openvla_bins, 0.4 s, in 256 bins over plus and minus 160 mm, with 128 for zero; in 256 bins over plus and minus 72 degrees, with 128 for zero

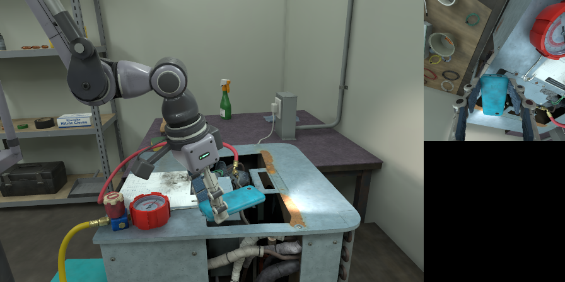R -2 113 512, 24 85 46, -50 -30 81, 50. Camera 332, -5 -94 -33

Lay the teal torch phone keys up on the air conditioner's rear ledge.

163 96 165 162 158 148 112
